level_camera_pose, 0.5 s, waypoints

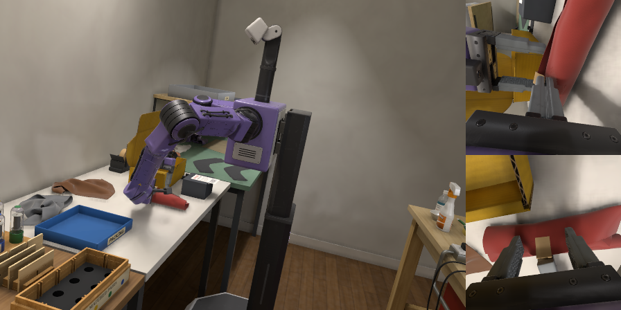R -225 496 1430, -3 98 -20, 99 0 -17, 66. L -238 497 1379, 6 29 95, -5 96 -29, 2. Base. Camera 554, 4 22 98, 99 -17 0
R444624608497598480599500483066 L441624595506529595495596471002 B500500500

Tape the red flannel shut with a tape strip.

R443618605496597476599500483069 L441624595506529595495596471003
